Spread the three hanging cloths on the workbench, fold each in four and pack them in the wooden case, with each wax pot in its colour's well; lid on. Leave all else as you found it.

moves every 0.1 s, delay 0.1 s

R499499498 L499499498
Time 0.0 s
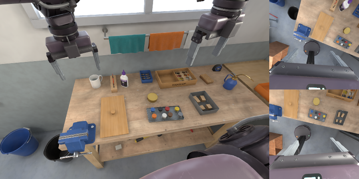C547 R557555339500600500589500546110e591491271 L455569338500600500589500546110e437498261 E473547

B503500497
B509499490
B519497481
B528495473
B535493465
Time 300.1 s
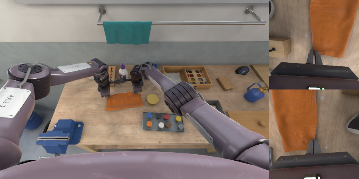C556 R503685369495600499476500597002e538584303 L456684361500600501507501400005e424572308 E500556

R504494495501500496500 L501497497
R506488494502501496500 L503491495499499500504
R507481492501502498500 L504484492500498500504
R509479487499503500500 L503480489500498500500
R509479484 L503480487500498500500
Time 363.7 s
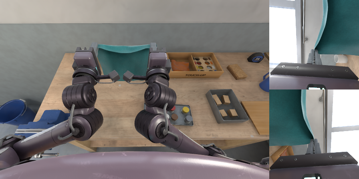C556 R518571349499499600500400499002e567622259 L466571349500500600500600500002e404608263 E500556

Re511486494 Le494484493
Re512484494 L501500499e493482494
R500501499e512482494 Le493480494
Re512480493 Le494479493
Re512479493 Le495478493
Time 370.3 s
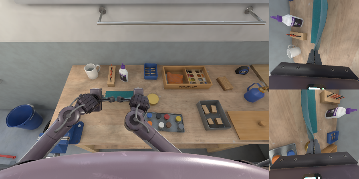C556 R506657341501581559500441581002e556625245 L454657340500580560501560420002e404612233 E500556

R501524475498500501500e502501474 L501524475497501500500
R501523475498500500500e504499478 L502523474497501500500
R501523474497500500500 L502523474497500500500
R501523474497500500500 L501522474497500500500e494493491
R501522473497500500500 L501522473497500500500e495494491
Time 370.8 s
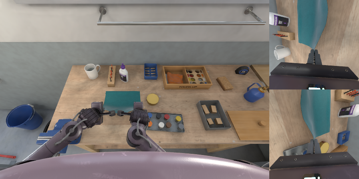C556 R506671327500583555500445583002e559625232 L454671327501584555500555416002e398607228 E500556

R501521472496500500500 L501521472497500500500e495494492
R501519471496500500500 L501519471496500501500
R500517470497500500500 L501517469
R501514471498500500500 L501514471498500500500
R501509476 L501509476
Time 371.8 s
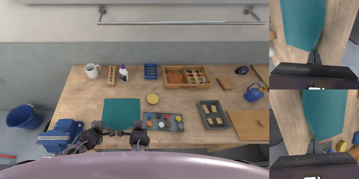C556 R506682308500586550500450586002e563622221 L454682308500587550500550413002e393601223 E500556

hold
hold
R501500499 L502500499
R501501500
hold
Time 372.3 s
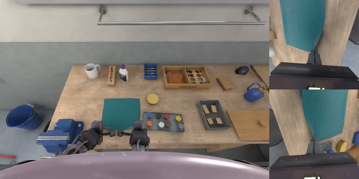C556 R506682308500586550500450586002e563622221 L454682308500587550500550413002e394601223 E500556

hold
hold
hold
Re511502511
Re524504526
Re529503535
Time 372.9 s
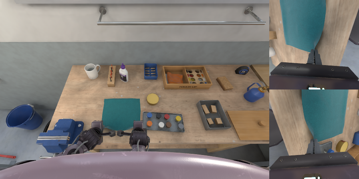C556 R506682308500586551500449586002e568623226 L454682308500587550500550413002e394601223 E500556

Re528500537
Re525497537
Re522495537
Re520493536
Re518492533
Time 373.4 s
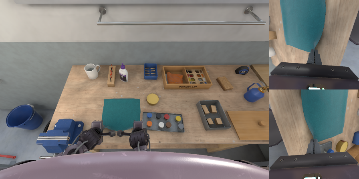C556 R506683308501586551500449586002e581621247 L454682307500587550500550413002e393601223 E500556

Re516490531
Re514489528
Re513489525 L501499500
R500495502e510491518 L501495503
R500489507499500501500e507495507 L500490508
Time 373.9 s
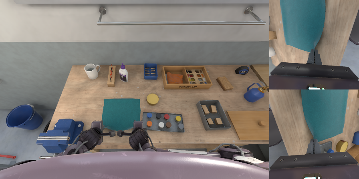C556 R506682308501586551500449586002e587616262 L454682308500587550500550413002e393601223 E500556

R500483513e504498500 L499484514
R501478518e502500498 L499479519
R501476522501500500500 L500476522
R501476522502500500500 L500475523501499500500
R501475523503500500500 L501475523503499500500
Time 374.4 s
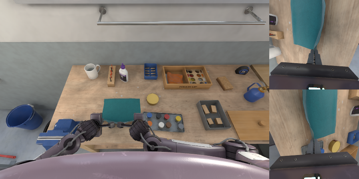C556 R506672318500586551500449586002e589615263 L454672318500586550500550414002e396604224 E500556

R501475523503500500500 L501476523504500500500e512511504
R500475523503500500500 L500475523503500500500
R500476523503500500500 L500475523503500500500
R501476523504500500500 L501476523503500501500
R501475523504500500500 L501476523503500501500
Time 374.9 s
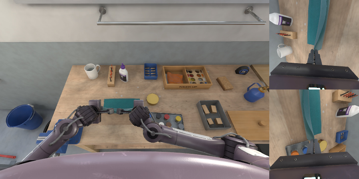C556 R506659331500583555500445583002e587614267 L453658331500583555501555417002e403611227 E500556

R501475523503500500500 L501475523503500500500
R501476523502500501500 L501475522503500500500
R501476522502500500500 L501476522503500500500
R501475522503500500500 L500475522
R500475523503500500500 L500475523502500500500
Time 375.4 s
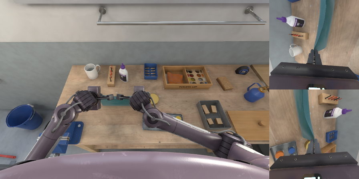C556 R506644345500580560500440580002e583614270 L453644345500580560501560420002e417619234 E500556

R501476522503500500500 L501476523503500500500
R501476523503500500500 L500476523503500500500
R500475523503500500500 L500475523503500500500
R500475522503500500500 L500474522503500500500
R501475521503500500500 L501474521503500500500
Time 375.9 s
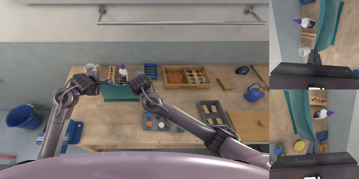C556 R506632357500577563500437577002e576614274 L453632357500577563501563423002e430623246 E500556

R500477523503500500500 L501477523503500500500
R501482526503500500500 L500483526503500501500
R500491524 L500490524
R500498518 L500497518
R500500509 L500500509501500499500
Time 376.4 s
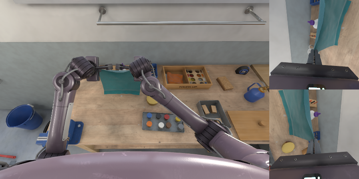C556 R506624370500575566500434575002e569613278 L453623370499575566500566425002e432621259 E500556

hold
hold
hold
hold
L501500500
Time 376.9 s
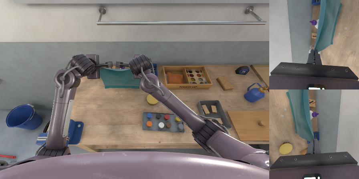C556 R506624372500575567500433575002e569613279 L453623372500574567501567426002e432621259 E500556

hold
hold
hold
hold
hold
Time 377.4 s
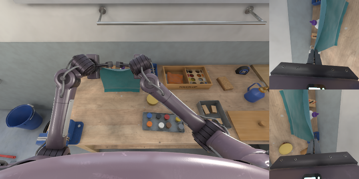C556 R506624372500575566500434575002e569613278 L453624372500574567501567426002e432621259 E500556

hold
hold
hold
hold
hold
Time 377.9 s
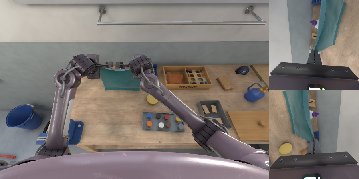C556 R506624372500575566500434575002e569613278 L453624372500574567501567426002e432621259 E500556

hold
hold
hold
hold
hold
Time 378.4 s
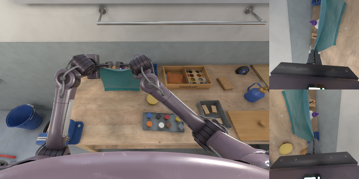C556 R506624372500575566500434575002e569613278 L453624372500574567501567426002e432621259 E500556

hold
hold
hold
hold
hold
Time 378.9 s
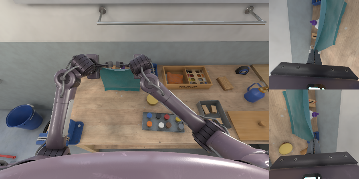C556 R506624372500575566500434575002e569613278 L453624372500574567501567426002e432621259 E500556

hold
hold
hold
hold
hold
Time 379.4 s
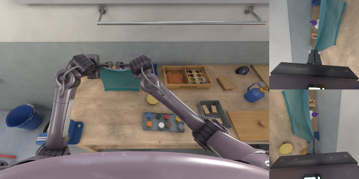C556 R506624372500575566500434575002e569613278 L453624372500574567501567426002e432621259 E500556

hold
hold
hold
R500502497501500500500 L501502497
R500506496 L502506495500500501500
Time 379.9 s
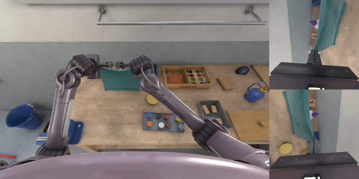C556 R506624372500575567500433575002e569613278 L453624372500574567501567426002e431621259 E500556

R501508494 L502508493
R500508492 L501508492
R500506490 L500506491
R501503489 L501503489
R501502488 L501502487
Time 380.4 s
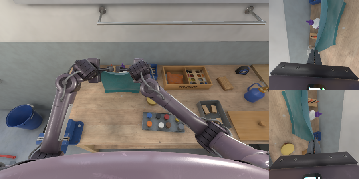C556 R506628368500574567500433574002e572614276 L453628368499574567500567426002e426621254 E500556

R501501487 L501501487
R500500486 L500500486
R501500485499500500500 L500500486499500500500
R500501485 L500501486
R501502486499500500500 L501501486499500500500
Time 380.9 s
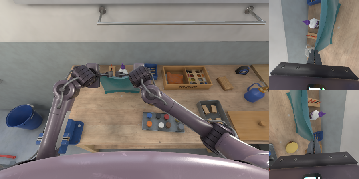C556 R506629361500575566500434575002e577613276 L454629362500575566500566425002e426622248 E500556

R501502486499500500500 L501502485
R500502485 L501502485499500500500
R500504486499500500500 L500504486
R500505487 L500505487499500500500
R500506487499500500500 L500506488
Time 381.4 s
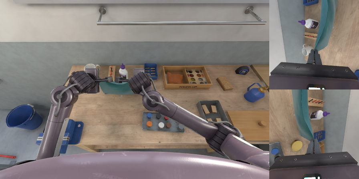C556 R506631355500576565500435576002e581612275 L453631354499576565500565424002e425622242 E500556

R501506489 L501506489499500500500
R501504493 L501504493
hold
hold
hold
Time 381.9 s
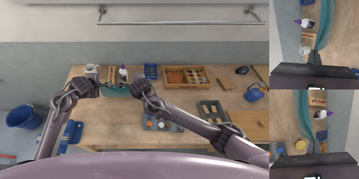C556 R506633351500576565500435576002e583612275 L454633351500577564500564423002e423622239 E500556

R500499499
hold
R499498499 L499499499
hold
hold
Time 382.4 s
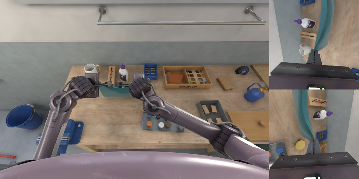C556 R506633351500576565500435576002e582612275 L453633351500577564500564423002e424622239 E500556

hold
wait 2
R500505496 L501505496
R500511492499500500500 L501511492
R501518488 L500518487
R501523484499500500500 L500523484499501500500e476489487
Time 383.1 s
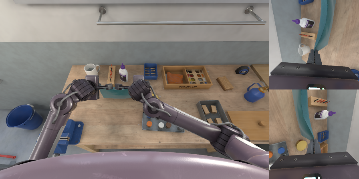C556 R506638348500577564500436577002e584612273 L453638348499577564500564423002e415619236 E500556

R500525482498500500500 L500524483498501500500e480489488
R501525482498500500500e500505491 L501524482498500500500e478488492
R501525483498500500500e500505490 L501525482498500500500
R500525482498500500500 L501525482498500500500
R500523482497500500500 L500524482498500500500
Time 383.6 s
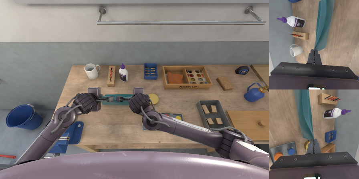C556 R506652340500579561500439579002e586613270 L453652339500579561500561421002e403611231 E500556

R500524480497500500500 L500524481497500500500
R500524480497500500500 L501524480497500500500
R501523480497500500500 L501523480497500500500
R501523479497500500500 L501523480497500500500
R501522479497500500500 L501523479497500500500
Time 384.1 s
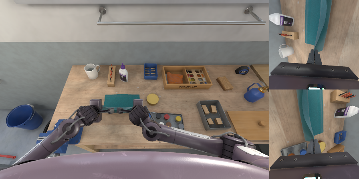C556 R506665329500583556500444583002e587614266 L453666329500583556500556417002e397606229 E500556

R501522478497500500500 L501522479497500500500
R500521478497500501500 L501521478497500500500
R500520477497500501500 L501520477497500500500
R501519476497500500500 L501519476497500501500
R501518474497500500500 L501517474497500500500
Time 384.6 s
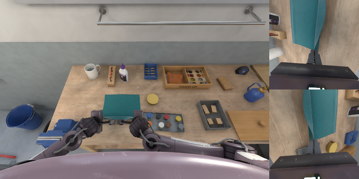C556 R506677317500586552500448586002e588616261 L453677317500586552500552414002e394603226 E500556

R500514474498500500500 L500515474498500500500
R500509478 L500510478
R501506484 L501505484
R501503491 L501502491
hold
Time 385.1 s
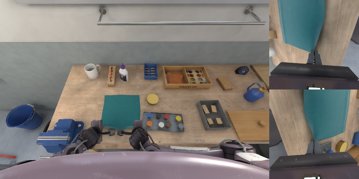C556 R506683308500586550500450586002e588615262 L453683308500586550500550414002e392600224 E500556

hold
hold
R500499499
hold
L502499499
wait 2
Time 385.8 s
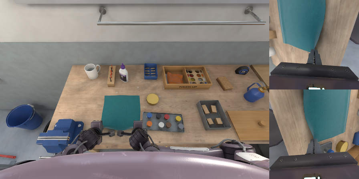C556 R506682308500587550500450587002e588615262 L453682308500586550500550414002e392601224 E500556

hold
R501498498499500500534 L501498498499500500534
R501497497497500500500 L501497497497500500500
R500496496495500500500 L502496497494500500500
R500495496492500500500 L502496496492500500500
R501495496489500500500 L501494496489500500500
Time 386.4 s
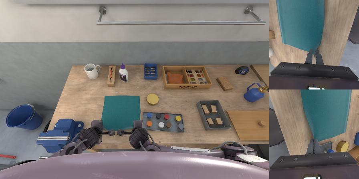C556 R506681307500589545500455589008e588617256 L454681307500590545500545410024e393601223 E500556

R501494496487500500500 L501494496487500500500
R501495497486500500500 L500495497486500500500
R501496498486500500500 L499496498485500500500
R502497500486500500500 L499497499485500501500
R502498501487500500500 L501499500486501501500
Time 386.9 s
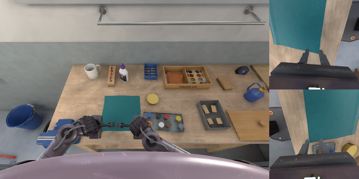C556 R506679306500598521500479598036e575623239 L453679306500598521501521402036e426618216 E500556

R501500501488500500500 L502500500488501500500
R501501500490500500500 L502501499489500500500e560509522
R500501498493500500500 L502501499492501500500
hold
R500499499 L501499499
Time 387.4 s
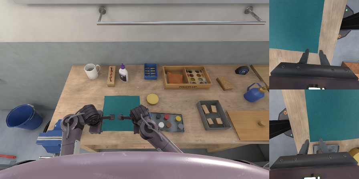C556 R506679306500600502500498600036e564625236 L453679306501600502500502400036e453623223 E500556

R500499499500500500500
hold
hold
hold
R501499500
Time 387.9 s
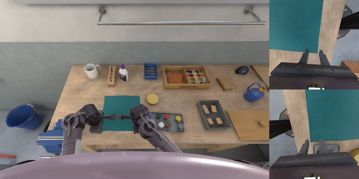C556 R506679306500600501500499600036e564625236 L453679306500600502500502400036e453623223 E500556

hold
L500499500
R501500499
hold
hold
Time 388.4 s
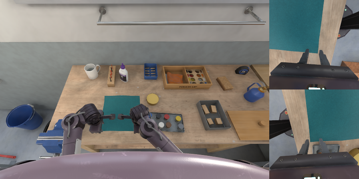C556 R506679306500600502500498600036e564625236 L453679306500600502500502400036e453623223 E500556

R499501498500500500490 L500501498500500500490
R499502497 L500503497
R499504496 L500504496
R499506496 L500505496500499500500
R499506496 L500506496
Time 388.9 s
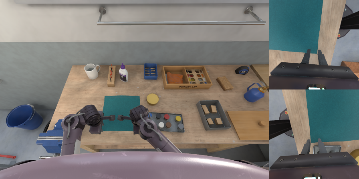C556 R506681305500600501500499600026e564625236 L453681305500600502500502400026e450623223 E500556

R499506497 L500507497
R500507498501501499500 L500507498
R500507498 L500507498
R500506499500500500500 L500506498
R501504499 L500504499
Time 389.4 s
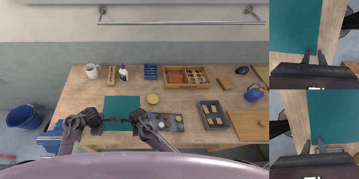C556 R505685304501600502500498600026e564625236 L453685304500600502500502400026e443623222 E500556

R501502499
hold
hold
R501502499500500500495 L501502499499500500495
hold
hold
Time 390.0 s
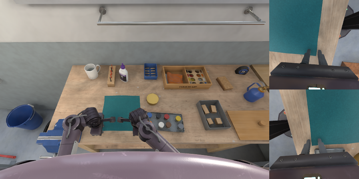C556 R505685305500600503500497600026e564625236 L453685305500600502501502400026e443623223 E500556

hold
L500502498500500500495
R501502498499500500495
L500502498499500500495
R501502497499500500495
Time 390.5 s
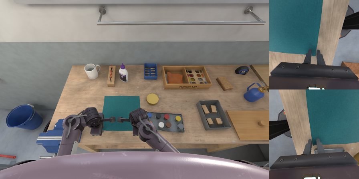C556 R505685305500600502500498600016e564625235 L453685305500600502501502400013e443623223 E500556

L500502498499500500497
R501502498500500500497
L500502498500500500497
R501502498499500499497
L500503498500500500497
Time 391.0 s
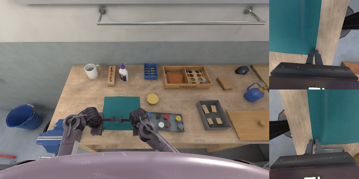C556 R505685305500600502500498600003e564625236 L453685305500600502501502400006e443623223 E500556

R501502498500500500497
R501502498500500500500
hold
R501502499
L499503499
R501502500500500500505 L499503500
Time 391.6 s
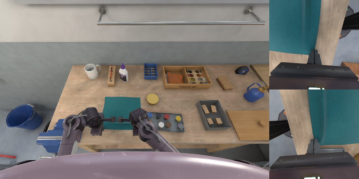C556 R505685305500600502500498600002e564625236 L453685305500600502501502400001e442623223 E500556

R501502501 L500503501
R501502502
L499503502
R502502502 L499503502
R502502502 L499503502
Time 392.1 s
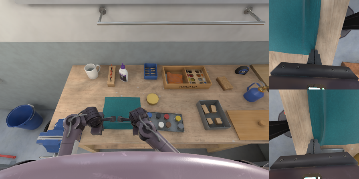C556 R505685306500600502500498600002e563625236 L453685306500600502501502400001e443623224 E500556

R502502503 L499503502
L499503502
R501502502 L499503502
R501502502
L499503501
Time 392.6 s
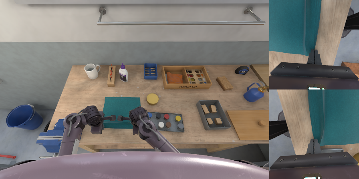C556 R505685307500600502500498600002e562625237 L453685307500600502501502400001e444624225 E500556

hold
R502502500
hold
hold
R502501500500500499492 L499501499500500501497
R502498500 L499499499
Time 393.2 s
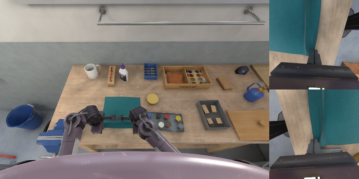C556 R505685307500600502500498600002e562625237 L453685307500600502501502400001e444624225 E500556

R502495501 L499495499
R501492500 L500491499
R501488500 L501488500
R501486501501500500500 L500486502501500500500
R501486503 L500485503
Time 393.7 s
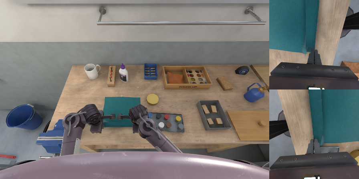C556 R505680308500600503500497600002e564625238 L453680307500600502501502400000e451623224 E500556

R501488504501500500500 L500487503501500500500
R501493502 L500493502
R500497500
hold
hold
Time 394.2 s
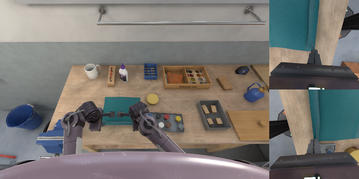C556 R505676309500600503500497600002e564625239 L453677308500600503501503400000e455623225 E500556

hold
hold
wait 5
Le493500495
Le489499490
L500499498e489499490
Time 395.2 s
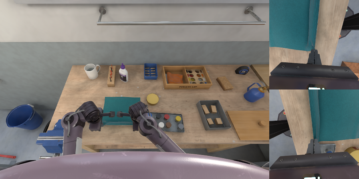C556 R505677309500600503500497600002e564625239 L453677308500600503501503400000e453623223 E500556

Le490499492
Le490499493
Le490499494
hold
Le491499496
